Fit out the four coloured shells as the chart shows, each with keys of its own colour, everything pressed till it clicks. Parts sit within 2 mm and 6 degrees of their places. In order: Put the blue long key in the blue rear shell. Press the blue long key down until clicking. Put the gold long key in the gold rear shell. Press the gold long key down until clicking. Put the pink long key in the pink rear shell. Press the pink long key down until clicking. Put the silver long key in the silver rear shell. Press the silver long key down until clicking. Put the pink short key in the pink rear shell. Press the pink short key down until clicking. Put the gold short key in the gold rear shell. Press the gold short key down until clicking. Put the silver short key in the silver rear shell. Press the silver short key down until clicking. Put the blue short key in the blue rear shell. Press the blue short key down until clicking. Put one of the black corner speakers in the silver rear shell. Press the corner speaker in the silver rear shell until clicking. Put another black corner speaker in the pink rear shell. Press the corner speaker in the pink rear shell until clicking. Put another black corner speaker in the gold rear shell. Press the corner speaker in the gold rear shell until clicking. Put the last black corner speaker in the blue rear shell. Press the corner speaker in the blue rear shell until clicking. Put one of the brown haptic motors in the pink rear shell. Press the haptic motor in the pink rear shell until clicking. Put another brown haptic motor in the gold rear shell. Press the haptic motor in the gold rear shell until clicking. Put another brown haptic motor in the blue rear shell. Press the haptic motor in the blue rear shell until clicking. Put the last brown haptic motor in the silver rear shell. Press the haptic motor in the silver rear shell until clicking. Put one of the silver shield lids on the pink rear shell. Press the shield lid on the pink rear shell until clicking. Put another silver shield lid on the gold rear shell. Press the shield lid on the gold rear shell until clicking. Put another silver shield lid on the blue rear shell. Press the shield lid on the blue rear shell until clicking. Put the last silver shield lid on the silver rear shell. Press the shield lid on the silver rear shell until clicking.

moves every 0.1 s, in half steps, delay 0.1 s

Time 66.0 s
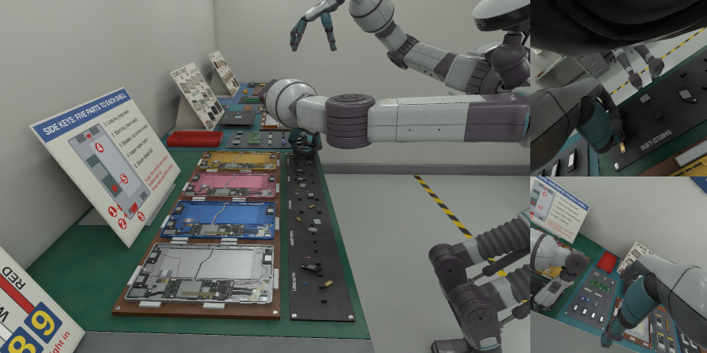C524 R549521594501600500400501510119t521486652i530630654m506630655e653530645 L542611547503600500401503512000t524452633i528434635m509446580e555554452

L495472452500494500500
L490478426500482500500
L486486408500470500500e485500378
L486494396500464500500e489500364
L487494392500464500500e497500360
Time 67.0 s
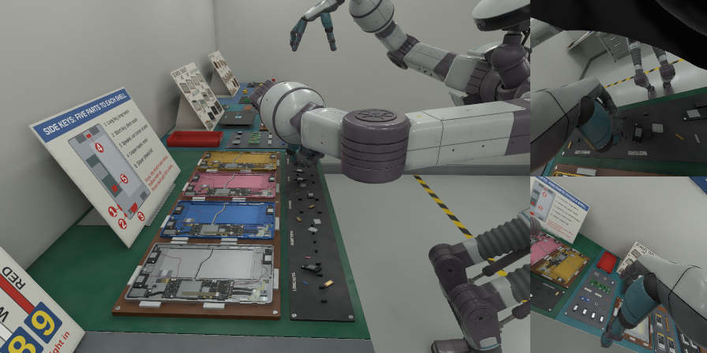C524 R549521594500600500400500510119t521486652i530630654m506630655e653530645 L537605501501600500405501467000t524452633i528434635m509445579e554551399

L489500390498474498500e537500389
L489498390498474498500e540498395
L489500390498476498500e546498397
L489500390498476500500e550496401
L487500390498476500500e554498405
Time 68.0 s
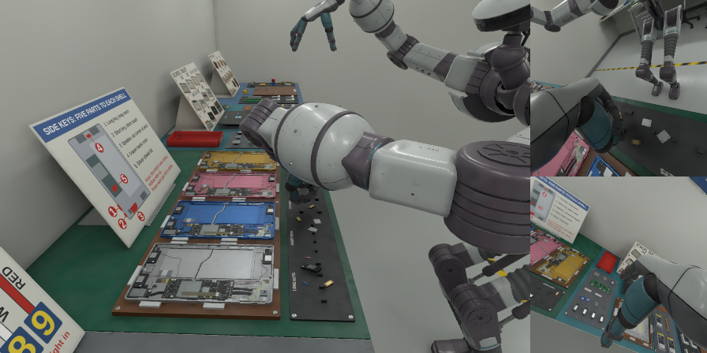C524 R549521594500600500400501510119t521486652i530630654m506630655e653530645 L530605444501600499430500429000t524452633i528434635m509445579e579550347

L481500390498476500500e557494441
L479502391498474498500e555494447
L477502391498474498500e555496451
L473502391498474500500e549496459
L473502391498474500500e547498463
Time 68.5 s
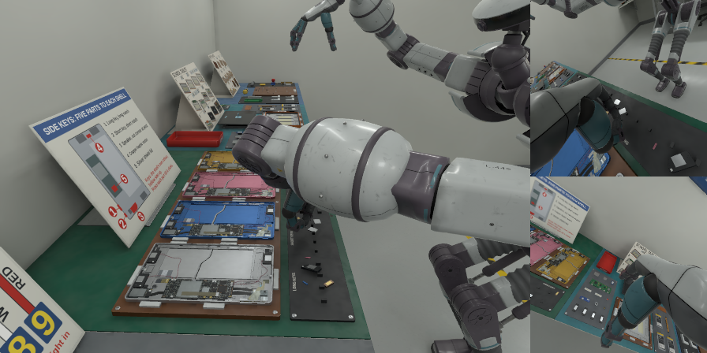C524 R549521594500600500400500510119t521486652i530630654m506630655e653530645 L524605415503600498448500415000t524452633i528434635m509445579e594549332

L467502393498472500500e541494469
L460502395498470500500
L454502399496468500500
L450502401496466500500
L444502407498464500500e508496494
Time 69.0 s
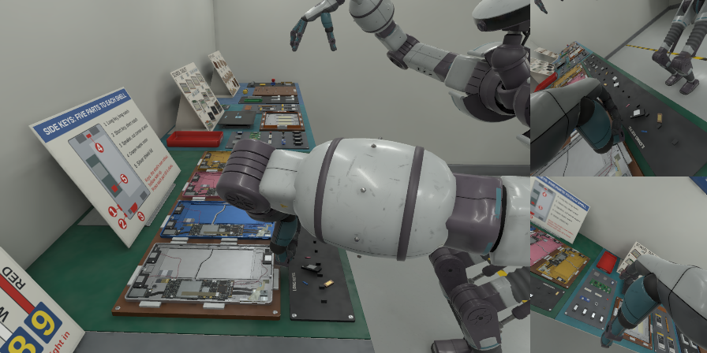C524 R549521594500600500400500510119t521486652i530630654m506630655e653530645 L514605387504600498473499404000t524452633i528434635m509445579e603548324

L440504411498462500500e498494500
L440504423496464500500
L441506437496466500500
L451508459498478500500
L465510475498490502500
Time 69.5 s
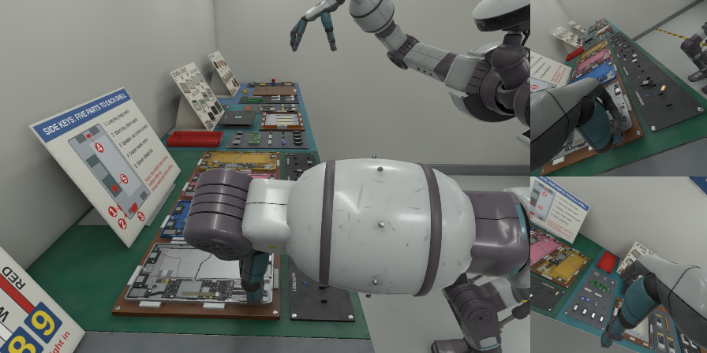C524 R549521594500600500400500510119t521486652i530630654m506630655e653530645 L499606367506600499504498400000t524452633i528434635m509445579e603548325

L482508490498496502500
hold
hold
L500498502
Lt501494498i501506497m500499499
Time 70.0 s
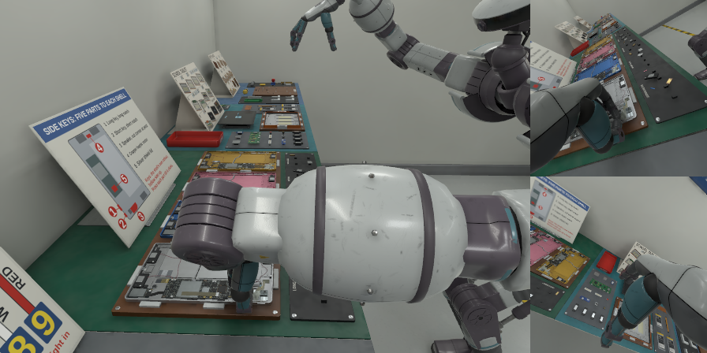C524 R549521594500600500400501510119t521486652i530630654m506630655e653530645 L496608365506600498507498400000t524452633i528434635m509445579e600549327

hold
hold
L498500502
hold
hold
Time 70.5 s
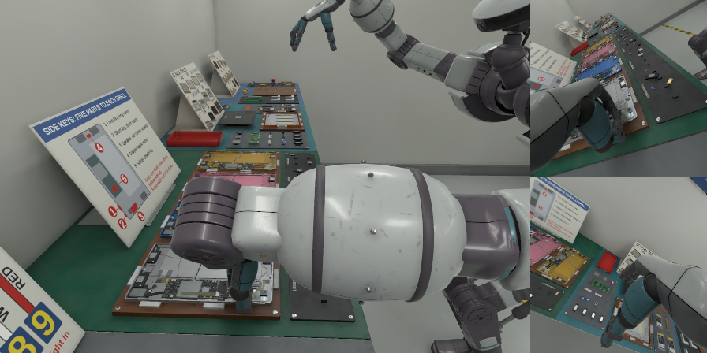C524 R549521594501600500400501510119t521486652i530630654m506630655e653530645 L495608365506600498507498400000t525452634i528435634m509444578e600549327

hold
L500504500
L498508502
L498510502t501493496
L498508500
L498506500
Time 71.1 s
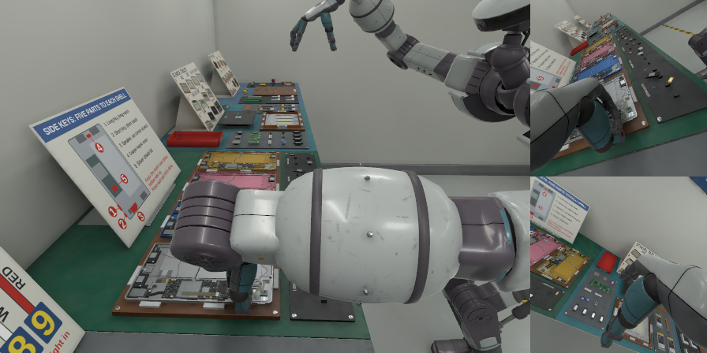C524 R549521594501600500400501510119t521486652i530630654m506630655e653530645 L495609366506600498507498400000t525452634i528435634m509444578e600550327

L496502500t501495497i501504498
L496502500t500498499i500501499
Lt500501500i500499500
Lt500502500i500496501m500501505
Lt500505500i499494501m500501507
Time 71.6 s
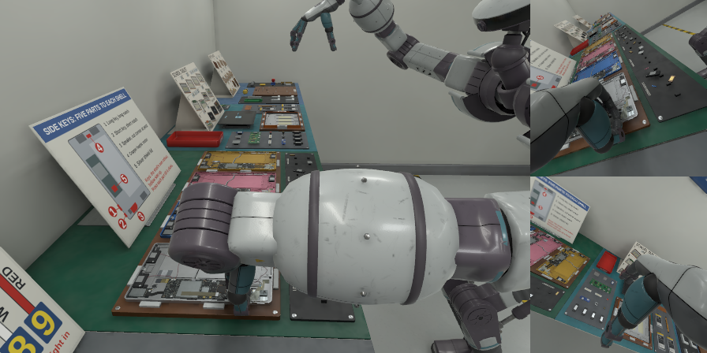C524 R549521594501600500400501510119t521486652i530630654m506630655e653530645 L494610365506600498507498400000t525452634i528434634m509444578e599550328

Lt500503500m500500507
Li499497500m500500507
Lt500500499m500501506
L500498500502500500500m500501505
L500494500512502502500m500500503
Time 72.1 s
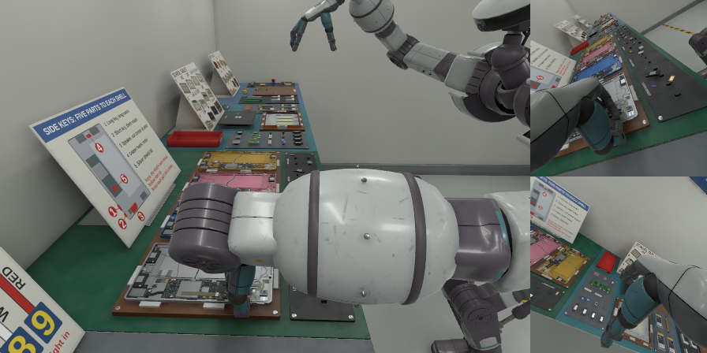C524 R549521594501600500400501510119t521486652i530630654m506630655e653530645 L494610366506600498507498400000t525455633i527428635m509446590e599550328

L500492500520502502500m500500502
L502496506520502502500e502504498
L504498514514502502500m500500501
L504500512
L502504506504500500500
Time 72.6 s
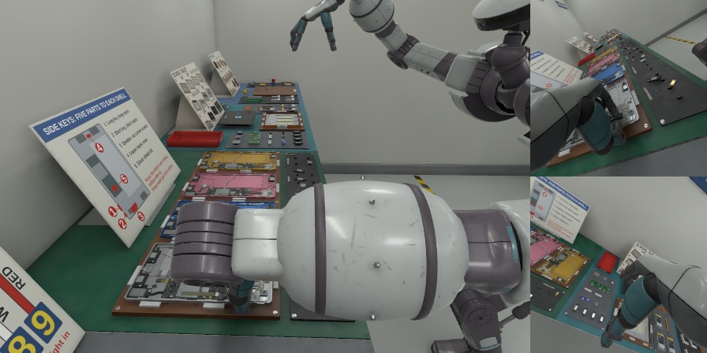C524 R549521594501600500400501510119t521486652i530630654m506630655e653530645 L495608368504599511505511401000t525455633i527428635m509446593e600551327

L500506502502500500500
L498510500
L500512500
L500514500t499501501
L500516500t499502502
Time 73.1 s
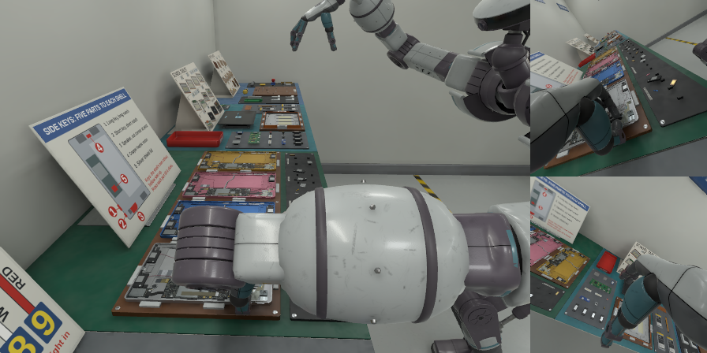C524 R549521594500600500400500510119t521486652i530630654m506630655e653530645 L495609368504599512505512401000t525454632i527428635m509446593e600552327

L500518500
Lt499503503
L498518502t499504504
L498518502
Lt499505505
hold
L500522502t499506505
L500526500t499506505
Lt499506506
Lt499507506
L498528502
Lt499508506
L500524502t499508507
L500510500t499509507
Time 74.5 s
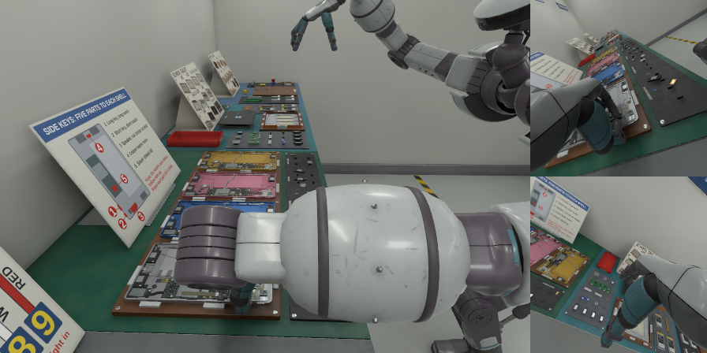C524 R550521594500600500400500510119t521486652i530630654m506630655e653530645 L495609368503599512505512401000t524454632i527428635m509446593e600552327

L498494498500500498500t499509507
L492490488496500498500
L489488478492500500500
L487494476488500502500t499502501
L487498478486500502500t500496496
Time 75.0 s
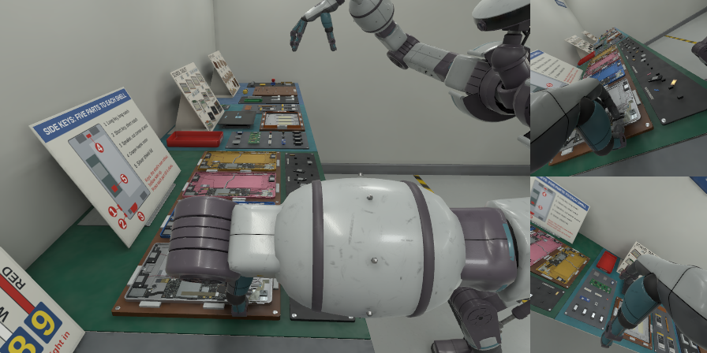C524 R549521594501600500400501510119t521486652i530630654m506630655e653530645 L493607366504600509505509401005t523462639i527428635m509446593e599551328

L492500486490500500500t501494495
Lt501494496
hold
hold
hold
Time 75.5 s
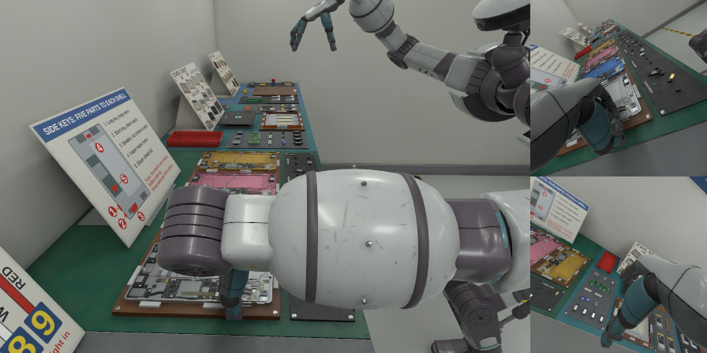C524 R549521594501600500400501510119t521486652i530630654m506630655e653530645 L492607363503600502505502400000t524456634i527428635m509446593e598550329

hold
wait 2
L500492500
L502484500
L502470500e500484498
L500466500e502480498
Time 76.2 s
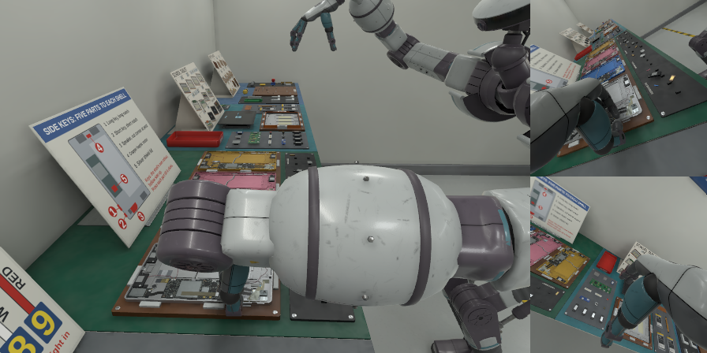C524 R549521594501600500400501510119t521486652i530630654m506630655e653530645 L492605363503600502505502400000t524456634i527428635m509446593e598549329

L500474500
L500492498
hold
hold
Li500499501
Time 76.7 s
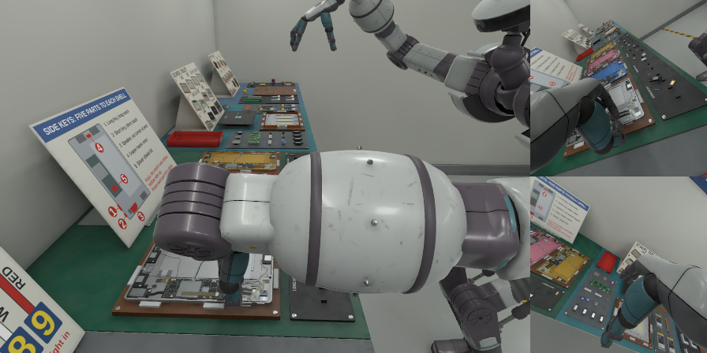C524 R549521594501600500400501510119t521486652i530630654m506630655e653530645 L492600362503600502505502400000t524456634i527428635m509446593e598547328

Lt515494502i499491504m500501505
Lt542476498i498455513m498489536
Lt554457485i503418499m496437561
Lt542443469i509416481m498382536
Lt510441460i510451479m500387497
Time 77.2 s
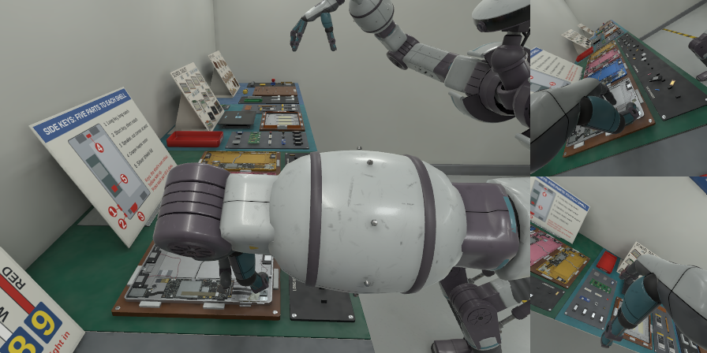C524 R549521594501600500400501510119t521486652i530630654m506630655e653530645 L492600362503600502505502400019t576424628i527361644m505408651e598547328

Lt491457468i508483488m502437476
Lt488480485i504493493
Lt493497499i498508508m500501500
Lt496518513i489545529m499552521
Lt488535517i488587532m500608502
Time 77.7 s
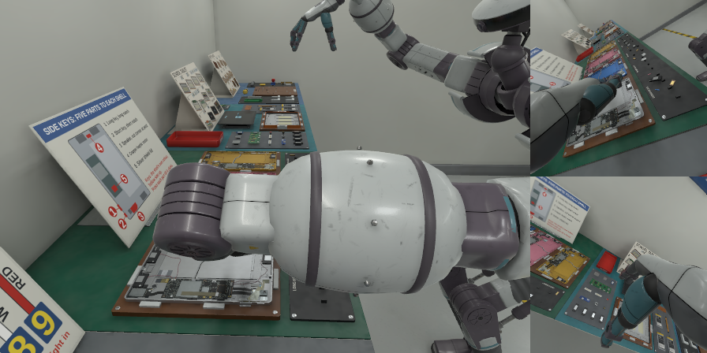C524 R549521594501600500400501510119t521486652i530630654m506630655e653530645 L492600362503600502505502400026t575375594i534334631m506323637e598547328

Lt474549511i494594516m502611457
Lt462550496i500560501m503565444
Lt473535493i502525496m502518466
Lt483520493m501503491
Lt490505494i501505499m500501493
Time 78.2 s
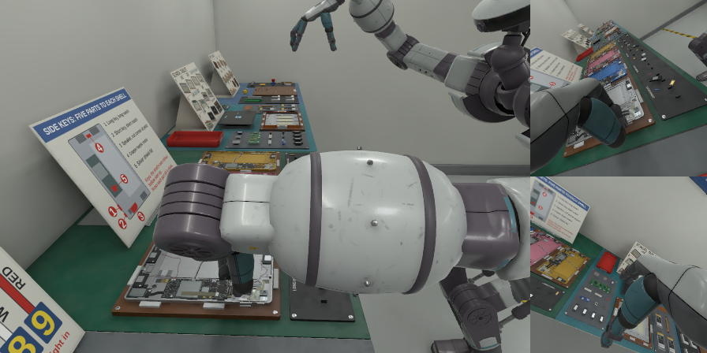C524 R549521594501600500400501510119t521486652i530630654m506630655e653530645 L492600362503600502505502400000t538443606i525434655m508445600e598547328

L500500500500498500500t496501496
L500500500502486500500t498500497i500503499
L502500498506472498500i500502499
L504500494508464498500i500502499m500500499
L504500494510464500500i500501500
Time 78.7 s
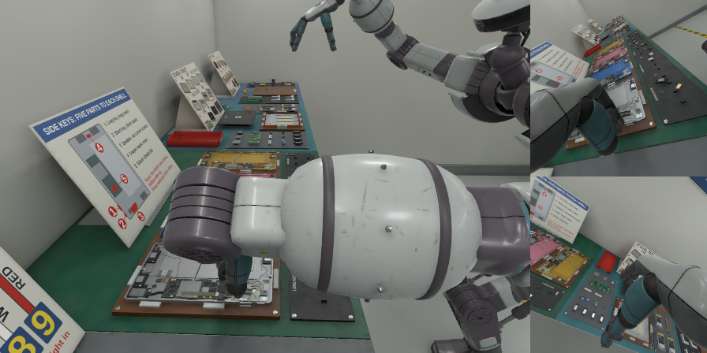C524 R549521594501600500400501510119t521486652i530630654m506630655e653530645 L492600362504600505519504402000t530445600i526441653m508446594e600547326

L504502494510464502500i500501500
L504502496510464502500i500501500
L504502496510464502500i500499500
L504502496510464502500i500501500e549494473
L504504494508464504500i500501500
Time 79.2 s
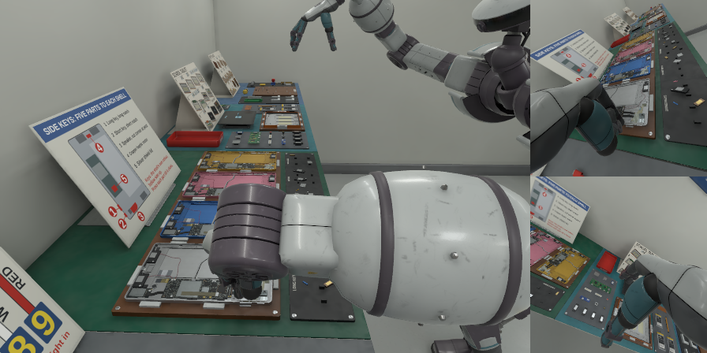C524 R549521594501600500400501510119t521486652i530630654m506630655e653530645 L493601362500599514549512414000t530446600i526440654m508446593e612548319

L504504496508464504500
L506506496508464504500
L506504496508464506500
L506506496508464506500
L506506496508464506500
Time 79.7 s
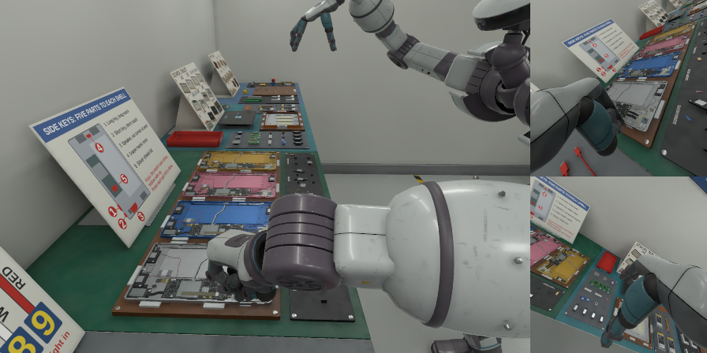C524 R549521594501600500400501510119t521486652i530630654m506630655e654530645 L493602361492598519573519435000t530446600i526440654m508446593e625547313

L506506496508464506500
L506506498506464506500
L506508498506468506500
L504510500504474506500
L502508500502484504500
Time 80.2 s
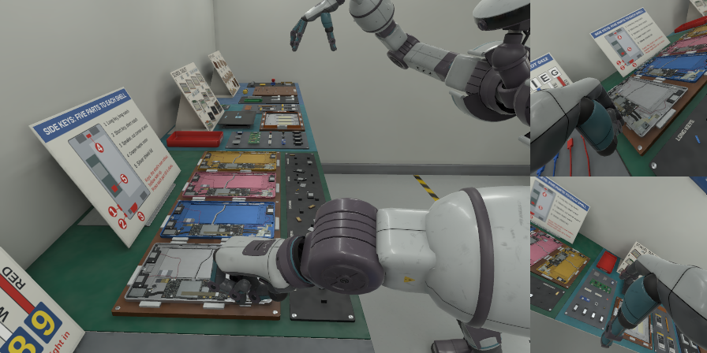C524 R549521594501600500400501510119t521486652i530630654m506630655e654530645 L494603361481596521589526461000t530446600i526440654m508446593e636546309

hold
hold
hold
L500508502
L500516504
L500516504
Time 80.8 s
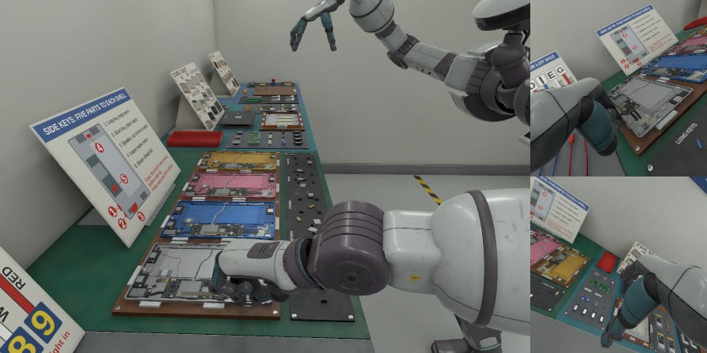C524 R549521594501600500400501510119t521486652i530630654m506630655e654530645 L494604361479596520590527466000t530446600i526440654m508446593e638546308

L500510500
L502506496
L502504492
L504502488
L504502488
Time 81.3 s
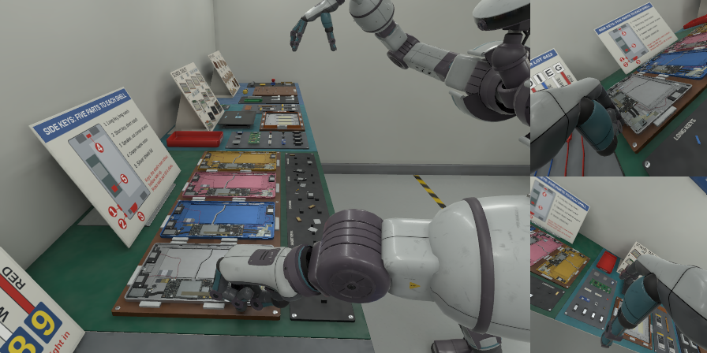C524 R549521594501600500400501510119t521486652i530630654m506630655e654530645 L495607361479596520590527466000t530446600i526440654m508446593e638547308

L506502492
L510502496
L514502498
L514502498
L512502500
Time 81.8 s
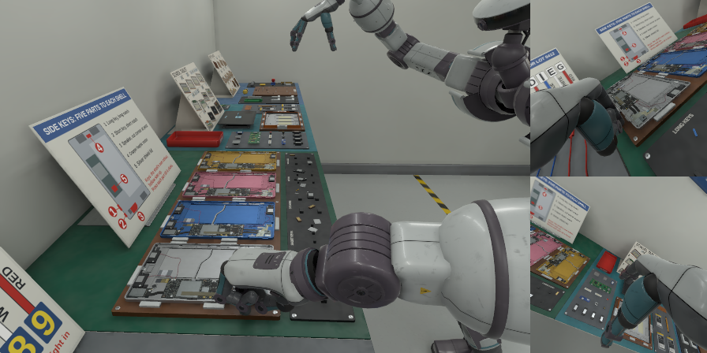C524 R549521594501600500400501510119t521486652i530630654m506630655e654530645 L497607359479596520590527466000t530446600i526440654m508446593e640546308

L512502500
L512502500
L514502498
L514502498
L512502500
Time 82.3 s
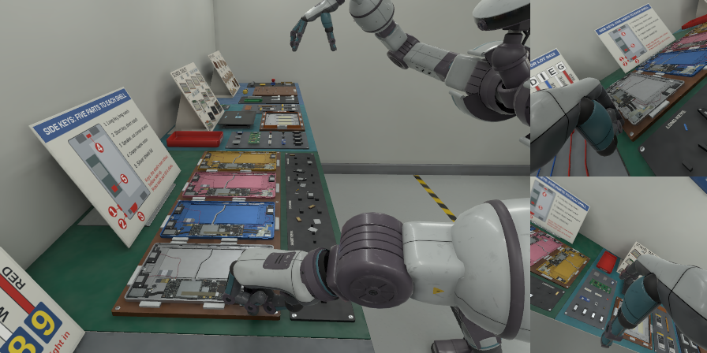C524 R549521594501600500400501510119t521486652i530630654m506630655e654530645 L500607359479596520590527466000t530446600i526440654m508446593e643546307

hold
L502500500
L500492500
L498482498
L490478488
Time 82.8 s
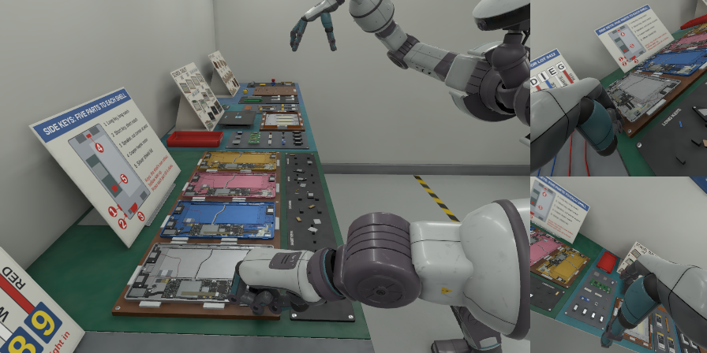C524 R549521594501600500400501510119t521486652i530630654m506630655e654530645 L502606359479596520590527466000t530446600i526440654m508446593e645546306

L483480478
L484488482
L492496494
hold
hold
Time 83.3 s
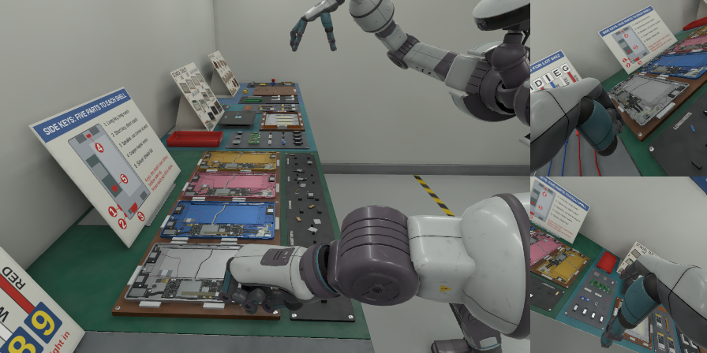C524 R549521594501600500400501510119t521486652i530630654m506630655e654530645 L499603355479596521590527466000t530446600i526440654m508446593e643546307

L500494500
L500490500
L500488500
L500492500
hold
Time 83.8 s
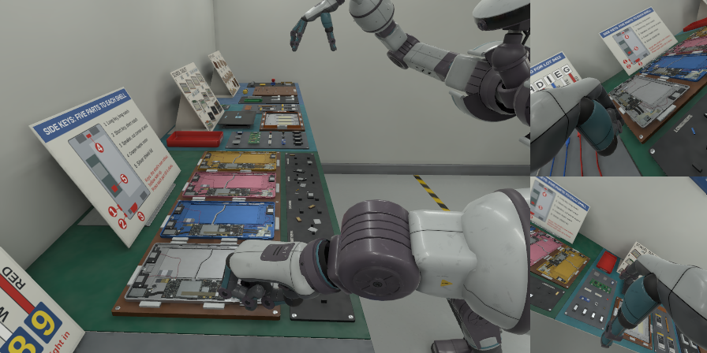C524 R549521594501600500400501510119t521486652i530630654m506630655e654530645 L499601355479596520590527466000t530446600i526440654m508446593e644545307

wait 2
Lt500499502i499496501
Lt499502521i498484504
Lt496522547i496458505
Lt492551549i496446501
Lt494562528i499453496
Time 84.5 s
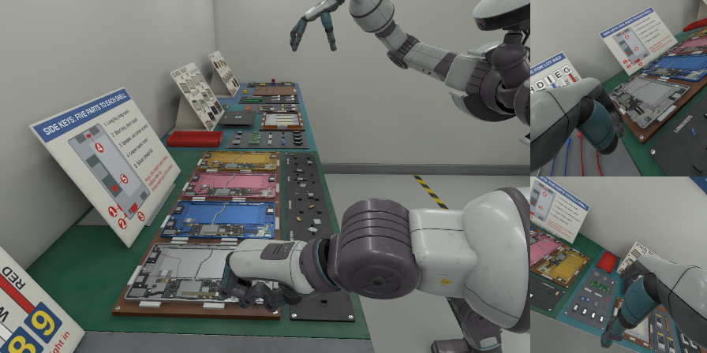C524 R549521594501600500400501510119t521486652i530630654m506630655e654530645 L499600355479596520590527466000t528449625i523421658m508446593e643545307

Lt497545505i500473495
Lt499519498i500485496
Lt500507498
Lt500503499
hold
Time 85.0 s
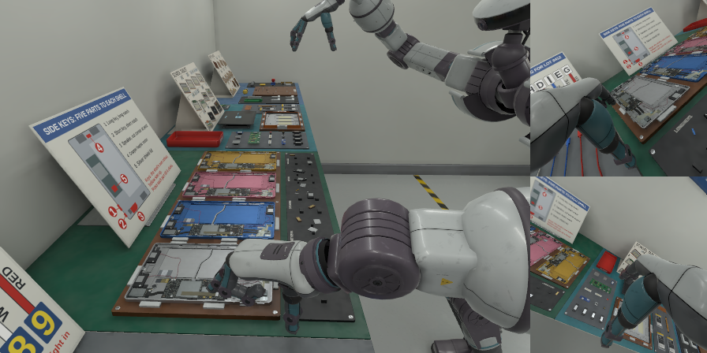C524 R549521594501600500400501510119t521486652i530630654m506630655e654530645 L499601355479596520590527466082t522512652i522372653m508446593e643545307

Lt500498500i500501500
L500500500500504500500t500491501i500504501
L498498502498512500500t500488501i500507501
L494498506498518498500t499488501i499508501
L492498508498520498500t499489500i499509500
